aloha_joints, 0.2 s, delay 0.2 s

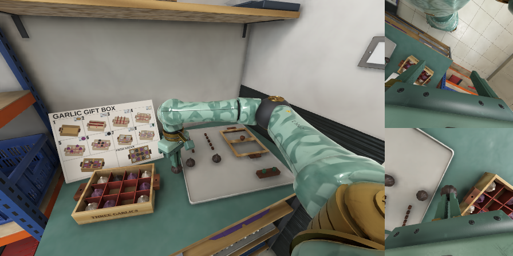R joints 99 52 -93 100 123 -106 69, 511 -274 127, -1 0 -100, -22 97 0, 7. L joints 139 41 -77 117 -96 136 -144, 311 155 417, 0 0 -100, 0 100 0, 110. Torso joints 277. Base. Head -40 32. Camera 160 -58 534, 65 -55 -53, -65 -76 0
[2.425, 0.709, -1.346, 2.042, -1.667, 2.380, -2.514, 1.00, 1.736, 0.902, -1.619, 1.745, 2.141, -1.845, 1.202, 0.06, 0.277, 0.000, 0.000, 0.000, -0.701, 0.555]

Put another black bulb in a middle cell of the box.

[2.425, 0.710, -1.346, 2.043, -1.666, 2.380, -2.514, 1.00, 1.750, 0.602, -1.620, 1.506, 2.167, -1.851, 1.256, 0.00, 0.277, 0.000, 0.000, 0.000, -0.701, 0.555]
